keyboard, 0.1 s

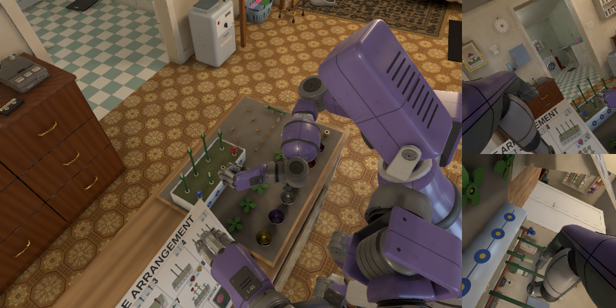R -69 774 550, -71 20 68, -70 -6 -71, 13, tips 15 27 124, 15 67 125, 6 44 72, -10 40 64. L -35 556 191, -23 88 42, 60 47 -65, 96, tips 15 12 123, 21 -106 124, 4 -106 125, -13 -107 122. Base. Camera 909, -5 78 62, 100 7 0

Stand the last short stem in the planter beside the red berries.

R> d12 w17 k2 l4 z2 thumb 0 1 0 middle 0 0 1
